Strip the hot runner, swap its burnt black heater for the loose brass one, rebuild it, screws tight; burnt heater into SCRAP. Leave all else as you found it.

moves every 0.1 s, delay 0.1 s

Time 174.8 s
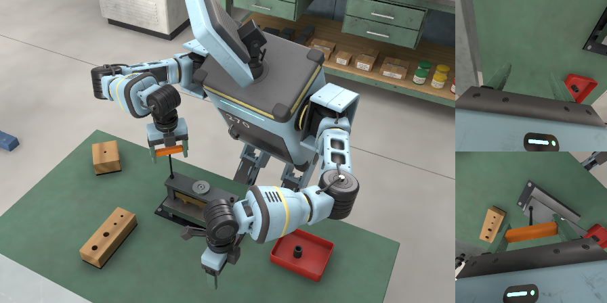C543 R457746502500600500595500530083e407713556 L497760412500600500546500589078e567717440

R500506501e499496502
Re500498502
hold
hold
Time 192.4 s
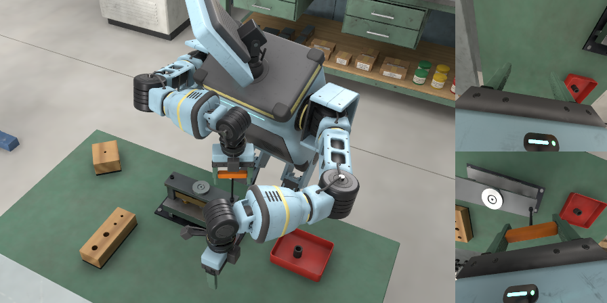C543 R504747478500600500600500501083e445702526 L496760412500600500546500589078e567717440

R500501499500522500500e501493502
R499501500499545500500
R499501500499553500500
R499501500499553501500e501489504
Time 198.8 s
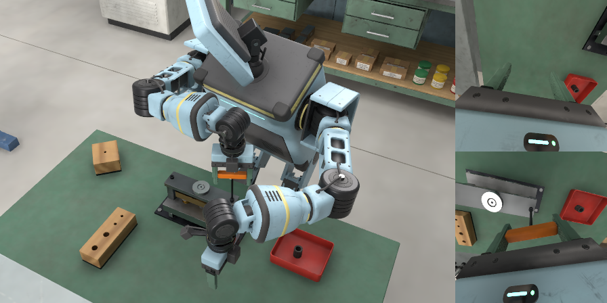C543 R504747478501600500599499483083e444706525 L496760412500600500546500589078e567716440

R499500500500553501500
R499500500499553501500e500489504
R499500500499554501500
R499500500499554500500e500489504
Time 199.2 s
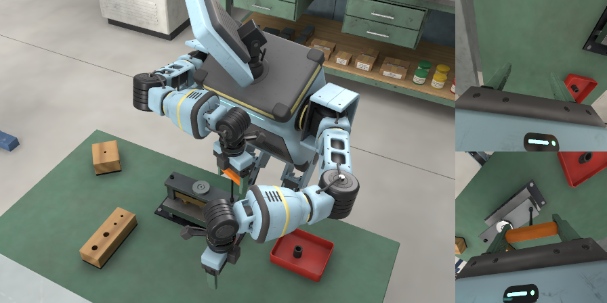C543 R504747478500600500555500417083e445701526 L496760412500600500546500589078e567717440

R500500500499554500500
R500500500499554501500e503487504
R500500500500553501500
R500500500499553501500e503488504
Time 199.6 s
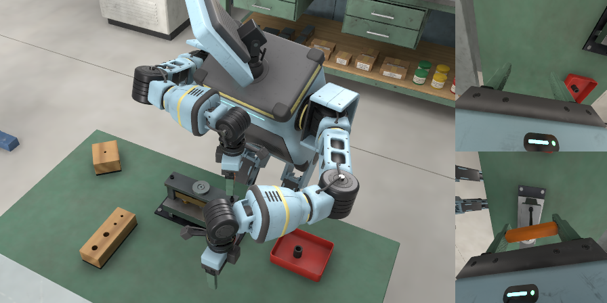C543 R504747478500600500476500403083e445697528 L496760412500600500546500589078e567717440

R500500500499554501500
R500501500499554500500e505485505
R500501500499554500500
R500501500499553501500
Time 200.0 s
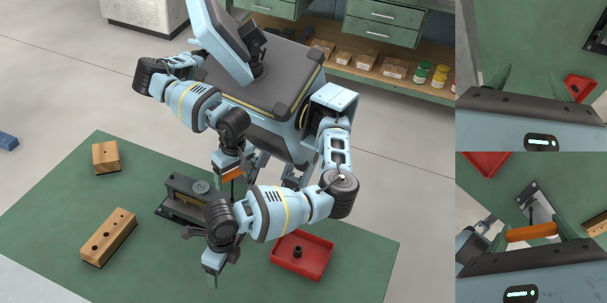C543 R504747479500600500413500451083e447691530 L496760412500600500546500589078e567717440

R500501499500553501500e508486505
R500501499500554501500
R500501500499554501500e510484506
R500501500499553501500
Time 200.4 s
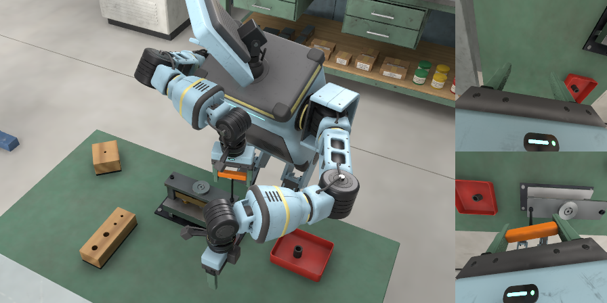C543 R504747478501600500405500531083e449685532 L497760412500600500546500589078e567717440

R500501499499553501500e512485506
R500501499500554501500
R500501499500554501500e514485506
R500501499500552502500e511489505
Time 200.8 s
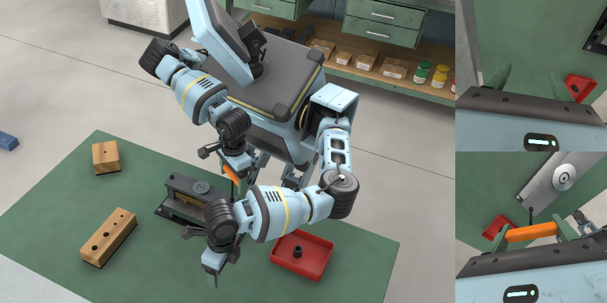C543 R505747478501600500458500591083e454679535 L497760412500600500546500589078e567717440

R500500499499549502500
R499498499499531501500e501498501
R499495500500509500500e494505498
R499494500500481500500e484519491
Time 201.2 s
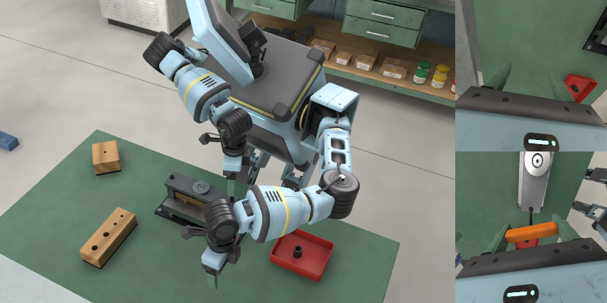C543 R505747478500600500513500599083e457676536 L497760412500600500546500589078e567717440

R500498500500458500500e481525488
R500500500500449500500
R500500501500447500500
R500500502501446500500e493514494
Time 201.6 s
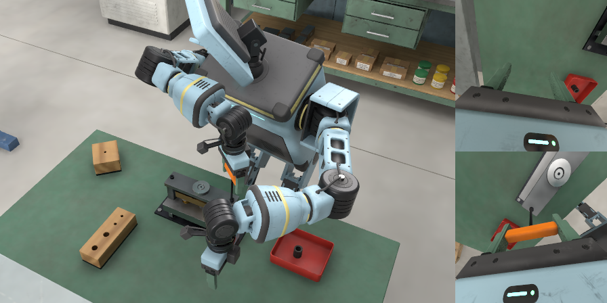C543 R504746478500600500454500589083e450684532 L496760411500600500546500589078e567717440

R500500501501446500500
R500500500501447500500e495513495
R499500500501447500500
R499500500501448500500e496512496
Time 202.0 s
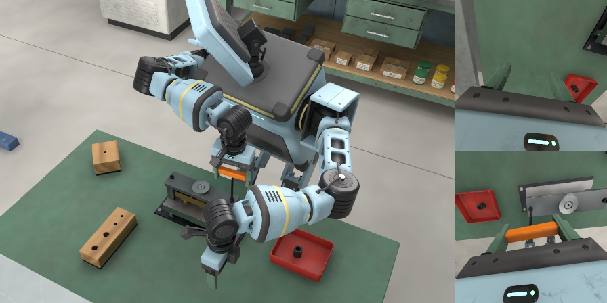C543 R504746478499600500404499526083e447690530 L496760411500600500546500589078e567717440

R500500500501448499500e497507498
R500500500501448499500e499505498
R499499500500447500500
R499500500500447500500e497510497
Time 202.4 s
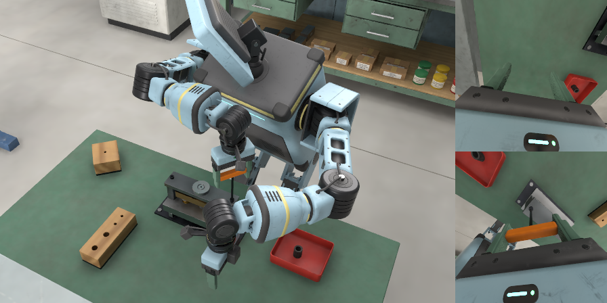C543 R504746478500600500414500449083e446694528 L496760412500600500546500589078e567717440

R500500499500447500500
R500500499501446500500
R500500499501446500500e500510496
R500500499500447499500
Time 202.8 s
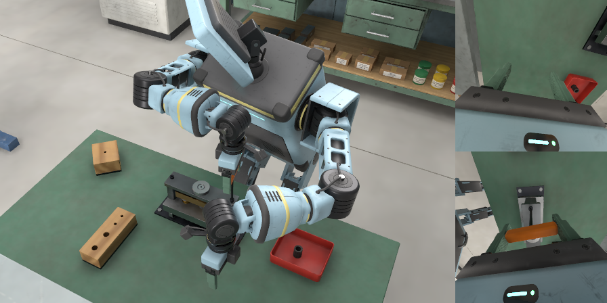C543 R504746478500600500479500402083e445700527 L496760412500600500546500589078e567717440

R500500500500446499500e498508498
R500500500500446500500
R501500499500447500500
R501500499501447500500e502507497
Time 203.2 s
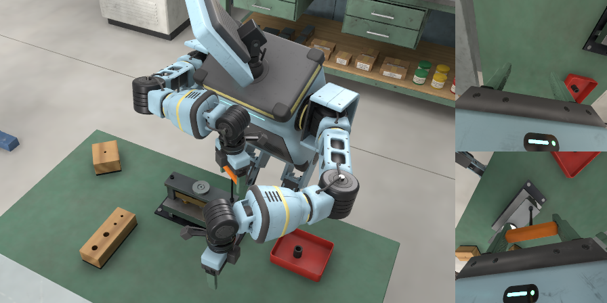C543 R504745478500600499557499418083e444704525 L496760412500600500546500589078e567717440

R501500500501446500500
R500500500500446500500
R501500500500446500500e501502499
R501500500501446500500e501492502
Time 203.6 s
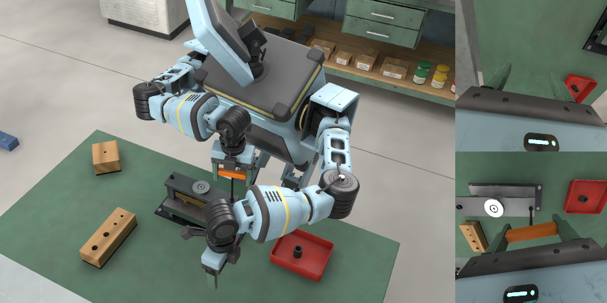C543 R504746478500600500599500486083e445708524 L496760412500600500546500589078e567717440

R500500500501448500500
R500501500500465499500
R500502500500487499500
R500504500500498500500
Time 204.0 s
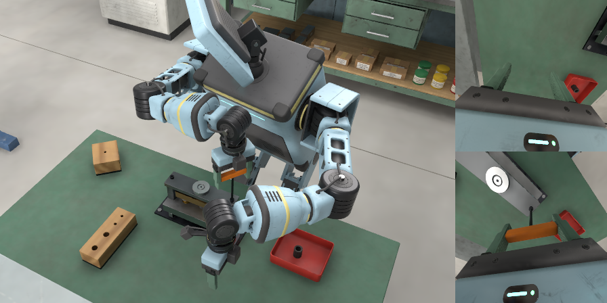C543 R504746478500600500589500546083e445707524 L497760412500600500546500589078e567717440

R500505500
R500504500e499498501
R500502499500500500500
hold
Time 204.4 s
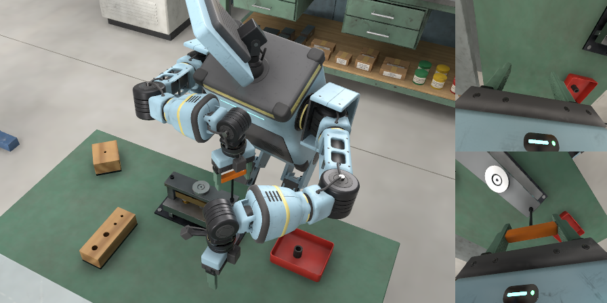C543 R504747478500600500589500546083e445708524 L497760412500600500546500589078e567717440

hold
R500502500500523500500
R499501500499546500500
R499501500499553501500e499491503
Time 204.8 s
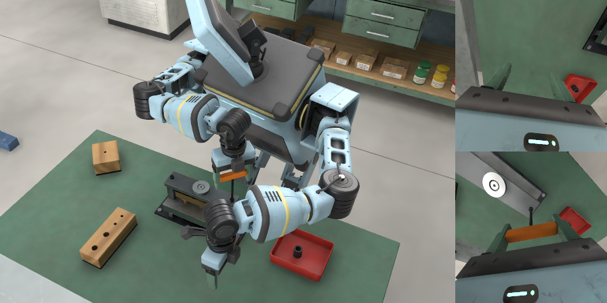C543 R504747478500600500597500524083e445707524 L497760412500600500546500589078e567717440

R499500500500554501500
R499500500500554501500e501489503
R499500500499553501500
R499500501499553501500
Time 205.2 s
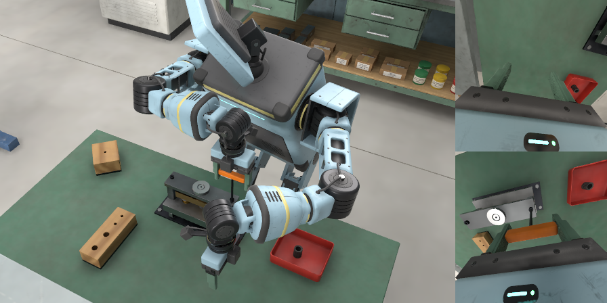C543 R504747478500600500584500445083e445703525 L497760412500600500546500589078e567717440

R499500501499554501500e500489504
R499500500500554500500
R500500500500554500500e502488504
R500500500500554501500
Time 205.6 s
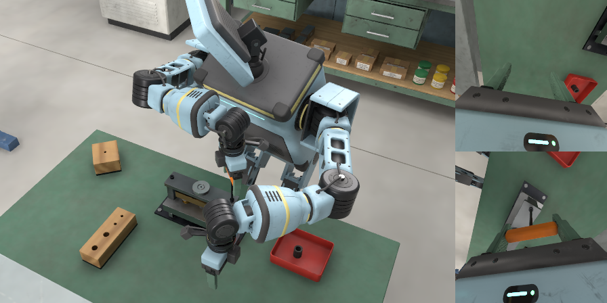C543 R504747478501600500517500401083e444699527 L496760412500600500546500589078e567717440

R500500501499553501500
R500500501499553501500e503488504
R500500500499554501500e505485505
R500500500500554501500
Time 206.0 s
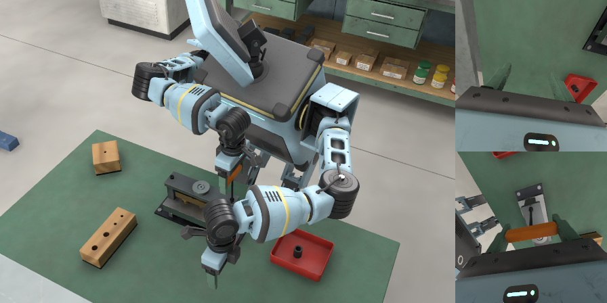C543 R504747478500600500440500420083e445694529 L496760412500600500546500589078e567717440

R500500500500553501500e506486505
R500500500499553501500
R500500500499554501500e507484506
R500500500499554501500
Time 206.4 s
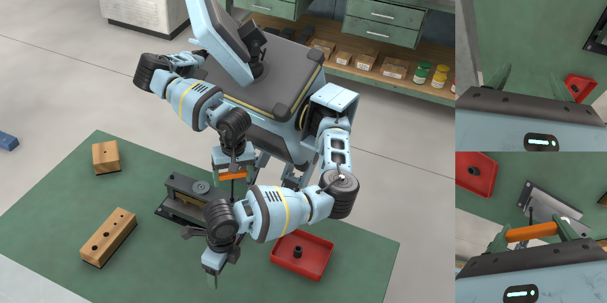C543 R504747479500600500401500490083e448688531 L497760412500600500546500589078e567717440

R500500500499554501500e509485506
R500500499500553501500
R500500499500553501500e513484506
R500500499499554501500
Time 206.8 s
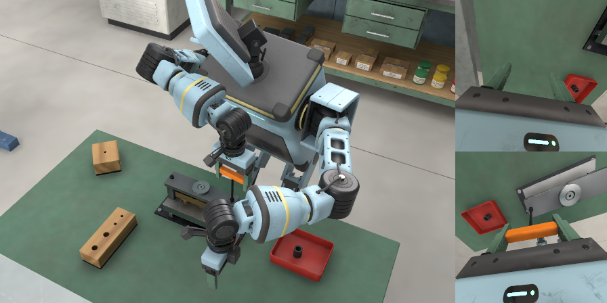C543 R505747478501600501425500566083e451682533 L497760412500600500546500589078e567717440

R500500500499554502500e514484508
R499500499500552501500e509492504
R499500499500549501500
R499497500500531501500e503496502
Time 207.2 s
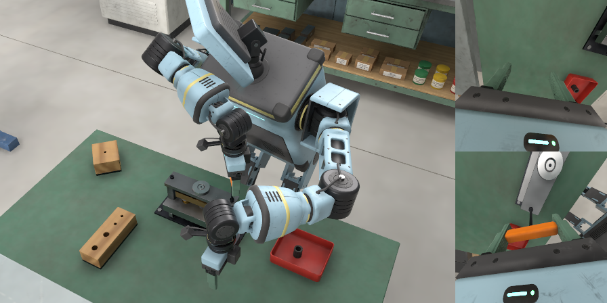C543 R505747478501600501495499600083e456677536 L497760412500600500546500589078e567717440

R500494500499509501500e497502499
R500495501500481501500e485518491
R500499501501458500500e481526487
R499500500501449499500
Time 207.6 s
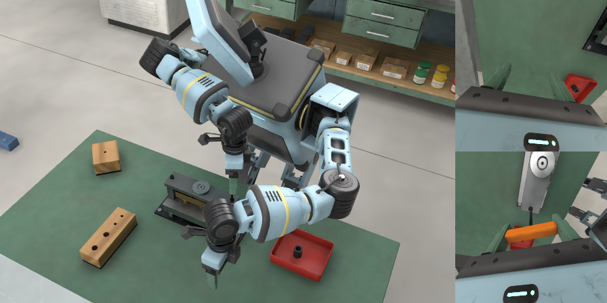C543 R505746478500600500492500600083e454679535 L497760412500600500546500589078e567717440

R500500500500447500500
R500500501500446500500e493513495
R500500501501447500500
R500500500501447500500
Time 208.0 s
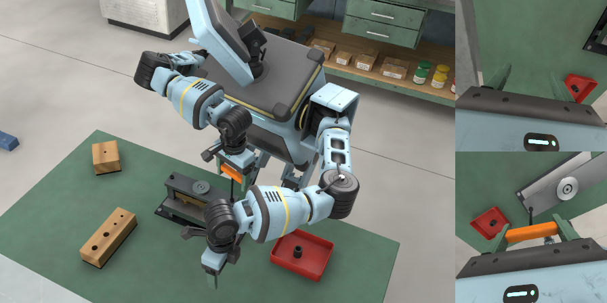C543 R504746478500600500422500562083e449687531 L497760412500600500546500589078e567717440

R500500500501447499500e496512495
R499500500501447499500
R499500500500448500500e496508498
R499500500500448500500e498504499
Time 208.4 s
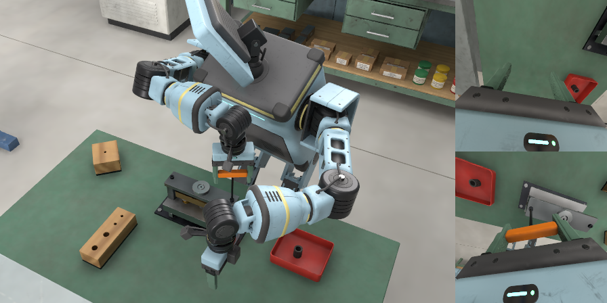C543 R504746478500600500401500486083e446693529 L496760412500600500546500589078e567717440

R500499500500447500500
R500499500501447500500
R499500499501447500500e498512496
R499500499501447500500
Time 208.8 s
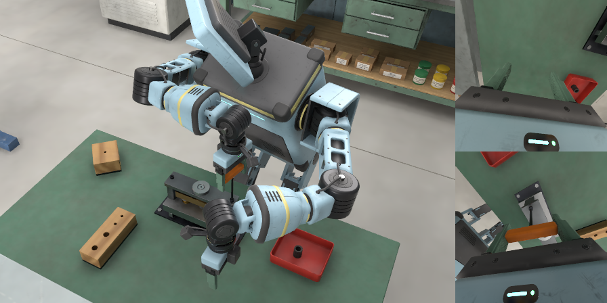C543 R504746478500600500441500419083e445697527 L496760412500600500546500589078e567717440

R500500500500446500500e498510497
R500500500500446499500
R500500499501446500500e500509497
R500501499501447500500
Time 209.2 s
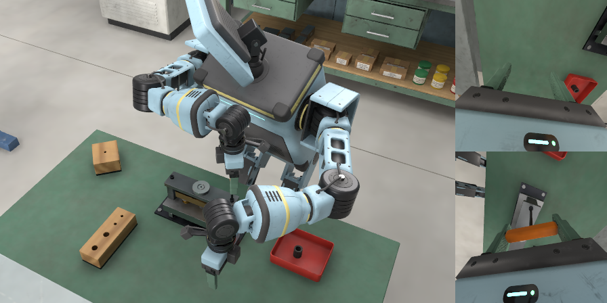C543 R504746478500600500519500402083e444702526 L496760412500600500546500589078e567717440

R501500499500447500500e499506499
R501500500500446499500
R501499500501446500500
R501500499500446500500e501506498
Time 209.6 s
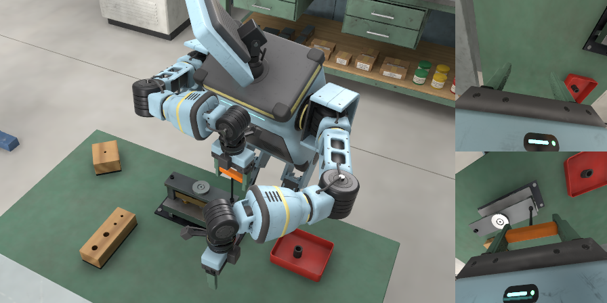C543 R504746478500600500585500447083e444706525 L496760412500600500546500589078e567717440

R501500499500446499500
R500500500501447500500e501495501
R500500500501448500500e500494502
R501500500500465500500
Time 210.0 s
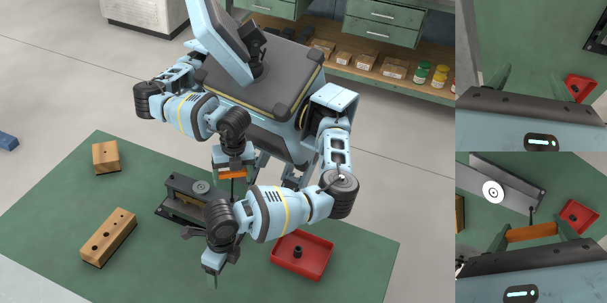C543 R504746478500600500597500526083e445707524 L496760411500600500546500589078e567717440

R500503500500487500500
R500504500
R500505500500500499500
R500504500
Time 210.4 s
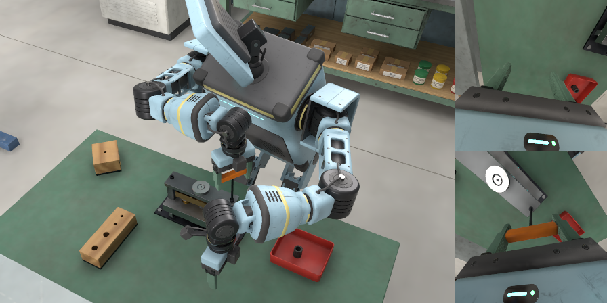C543 R504747478500600500589500546083e445707524 L496760412500600500546500589078e567717440

R500502500
hold
hold
R500501500500522501500e501495501
R499501500500545501500
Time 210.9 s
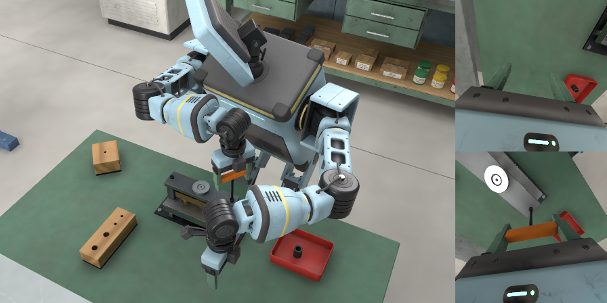C543 R504747478501600500591499542083e445708524 L496760412500600500546500589078e567717440

R499500500499553500500e498493503
R499500500499554500500
R499500500500554501500e501489503
R499500500500554501500
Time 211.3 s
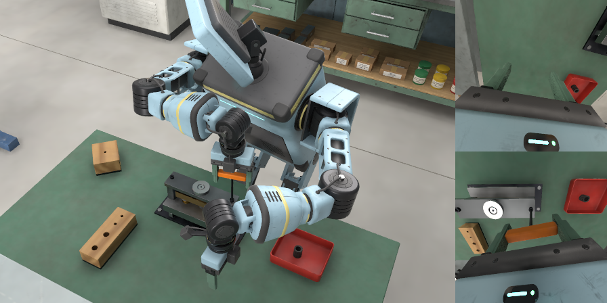C543 R504747478501600500593499464083e444705525 L496760412500600500546500589078e567717440

R499500500500553501500e500489504
R499500501499553501500
R499500501499554501500
R499500500500554501500e501488505
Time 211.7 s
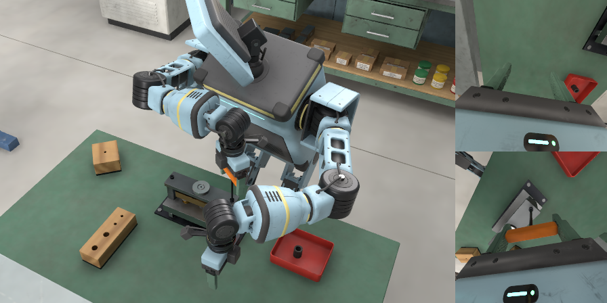C543 R504747478500600499537499407083e444700527 L497760412500600500546500589078e567717440

R500500500500554501500
R500500501499554501500e503486505
R500500501499553501500
R500500500500553501500e504487505
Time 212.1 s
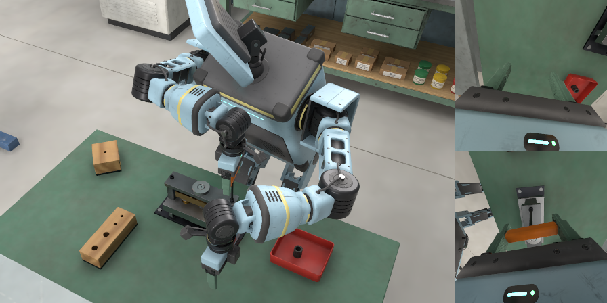C543 R504747478500600499457500410083e445695528 L496760412500600500546500589078e567717440

R500500500500554501500
R500500500499554501500e505486505
R500500500499553501500
R500500500499553501500e507485506
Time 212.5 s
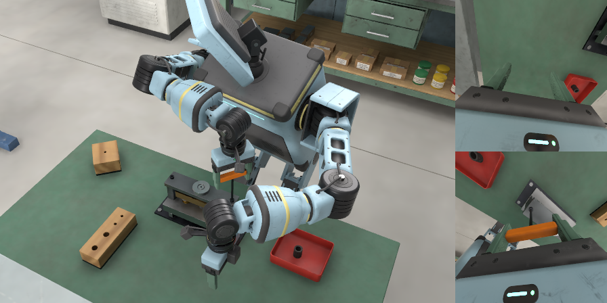C543 R504747479500600500405500470083e447690530 L497760412500600500546500589078e567717440

R500500500500554501500
R500500499500554501500e510485506
R500500500499554501500
R500500500499554502500e513483507
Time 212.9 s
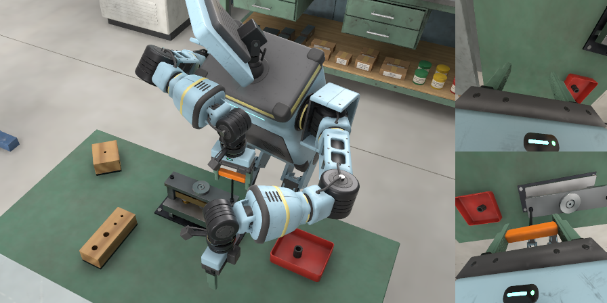C543 R504748478501600501413500549083e450684533 L497760412500600500546500589078e567717440

R499500499500553502500
R499500499500553501500e514485507
R499500499499552501500e508491505
R499500500499549502500
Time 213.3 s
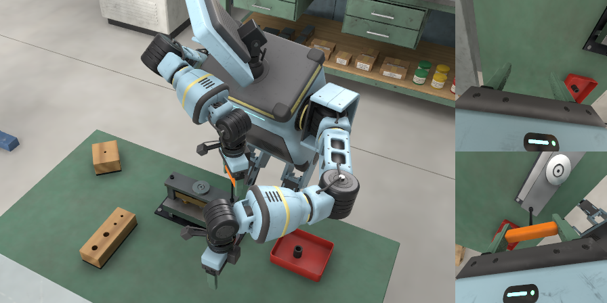C543 R505748478501600500476500597083e455677535 L497760412500600500546500589078e567717440

R499497500500532501500
R499494500500509501500e498502498
R500494500500481501500e484519490
R500498501501458500500e481526487
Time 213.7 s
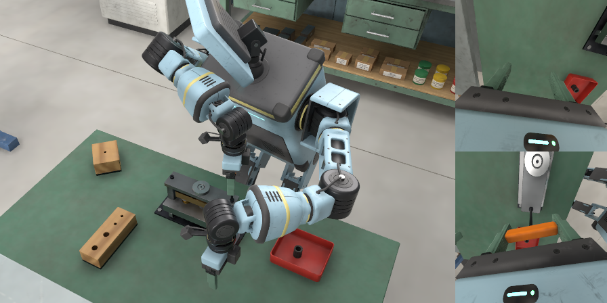C543 R505746478500600500509500600083e456676536 L497760412500600500546500589078e567717440

R499501500501448500500
R500500500500447500500
R501500501501447500500e492514495
R500500501501447499500
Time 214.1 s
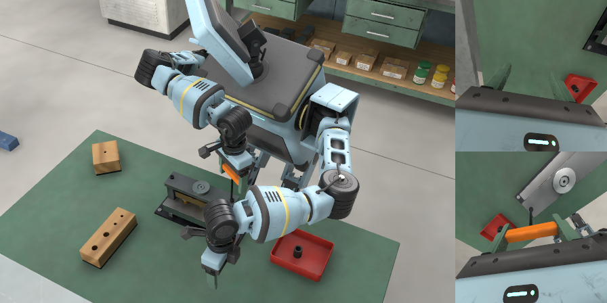C543 R504746478499600500436500577083e449686532 L496760411500600500546500589078e567717440

R500500501501447499500e494512496
R499500500501446500500
R499499500500446500500e495512496
R500500500500447499500
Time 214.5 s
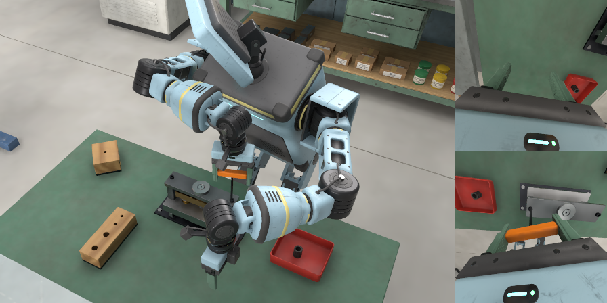C543 R504746478500600500400500506083e447692529 L496760412500600500546500589078e567717440

R499500500501448500500e498506498
R499500500501448500500
R500500500500448500500e498507498
R500501499500447500500
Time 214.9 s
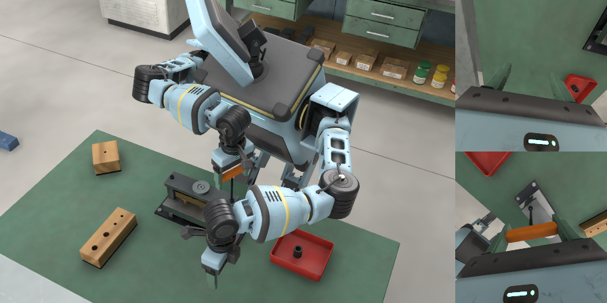C543 R504746478500600500426500432083e445696528 L497760412500600500546500589078e567717440

R499499499501447500500e498510497
R500499499501447500500
R500500499500446500500e499509497
R501501500501446499500
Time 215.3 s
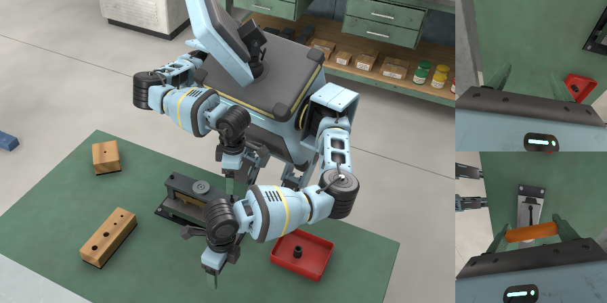C543 R504746478500600500499500400083e445700526 L496760412500600500546500589078e567717440

R500500500501446500500e500509497
R501500499500446500500
R501500499500447500500e500507498
R501500500501447499500
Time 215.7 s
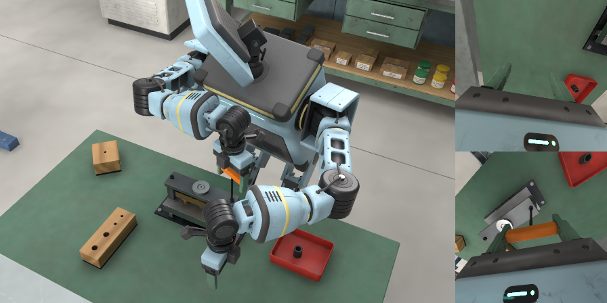C543 R504746478500600500573500431083e445705525 L496760412500600500546500589078e567717440

R500500500501446499500
R500500500500446500500e501505498
R501499500500447500500e501492502
R501500500500448500500e500493502
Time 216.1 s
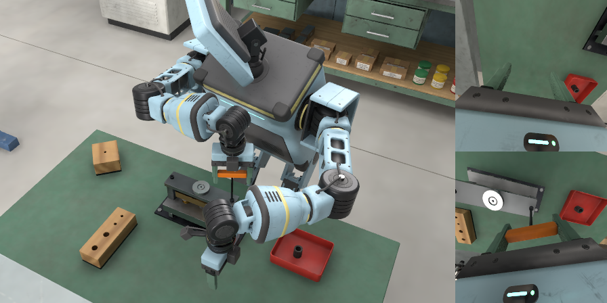C543 R504746478500600500600500506083e445708524 L496760411500600500546500589078e567717440

R500501500500465499500
R500502500500486500500
R500505500
R501505500
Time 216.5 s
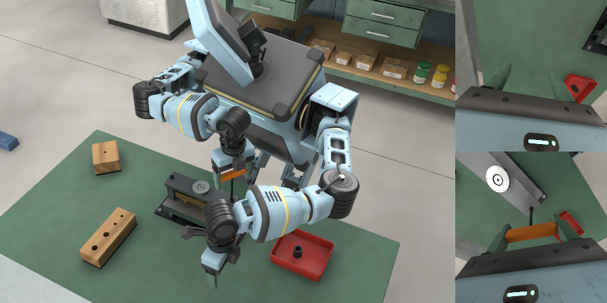C543 R504747478500600500588500547083e445707524 L496760412500600500546500589078e567717440

R500504500
hold
hold
R499501499500522500500
R499501499500545500500e500493502
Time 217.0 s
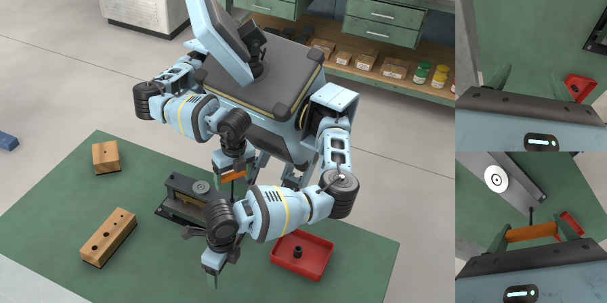C543 R504748478500600500589500546083e445708524 L496760412500600500546500589078e567717440

R499500500500552500500
R499500500499552501500
R499500500499552501500e500490503
R499500500500553500500
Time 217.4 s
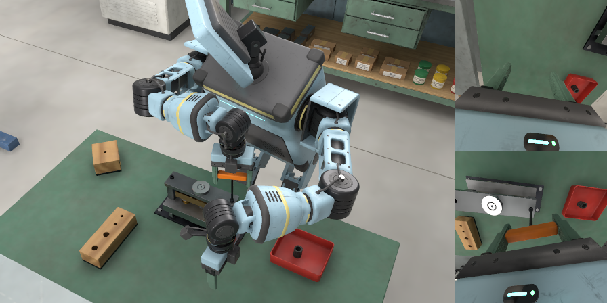C543 R504748478500600500597500475083e444705525 L496760412500600500546500589078e567717440

R499500500500553501500e500489504
R499500500499552501500
R499500501499552501500e501490503
R499500500499552501500e502488504
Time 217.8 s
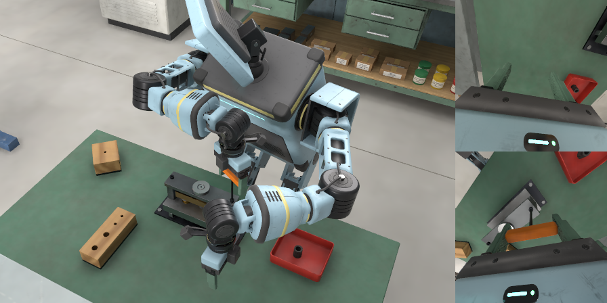C543 R504748478500600500549500413083e444701527 L497760412500600500546500589078e567717440

R500500500500552501500
R500500500500553501500e503488504
R500500500499553501500
R500500500499552501500e504486505
